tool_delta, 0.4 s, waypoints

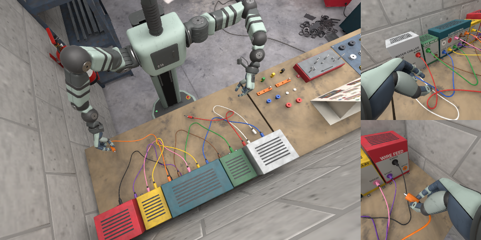R -428 845 174, 58 78 -24, -65 27 -71, 4, tips 16 27 105, 13 50 105, 6 37 53, -8 37 46. L 252 840 465, -55 81 -20, -33 1 95, 12, tips 12 -22 104, 13 -57 105, 6 -36 62, -8 -34 55. Base. Camera 1092, -7 93 35, 100 8 0

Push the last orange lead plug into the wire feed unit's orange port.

R500501500500500500496t499513496i502488495m500500500r500500500 L501500500500500500501t500500500i500500500m500500500r500500500 B504404498
